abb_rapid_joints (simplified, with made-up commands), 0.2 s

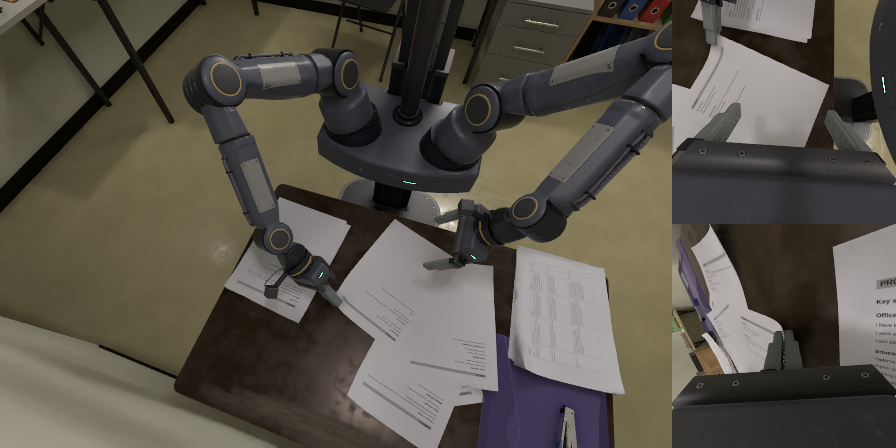R joints 16 59 22 91 14 23 -5, 553 -31 28, 19 68 -71, -19 -68 -71, 2. L joints 43 26 41 117 -1 45 -96, 387 152 140, -1 -59 -81, -100 1 0, 110. Torso joints 480. Base. Camera 778 60 834, -46 -17 -87, -32 95 -1
T_ROB_R: MoveAbsJ [16.1,58.7,22.2,91.5,14.3,22.9,-5.1], v10, fine, tool0;
T_ROB_R: g_MoveTo 1.6;
T_ROB_L: MoveAbsJ [43.1,26.0,40.5,116.7,-0.6,44.7,-95.5], v10, fine, tool0;
T_ROB_L: g_MoveTo 110.0;
Set_torso [479.6];
Set_base [0.0,0.0,0.0];

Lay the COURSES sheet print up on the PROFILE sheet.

T_ROB_R: MoveAbsJ [15.8,56.6,22.2,92.3,14.5,23.7,-4.3], v80, fine, tool0;
T_ROB_R: g_MoveTo 0.0;
T_ROB_L: MoveAbsJ [43.1,26.0,40.5,116.8,-0.6,44.7,-95.6], v10, fine, tool0;
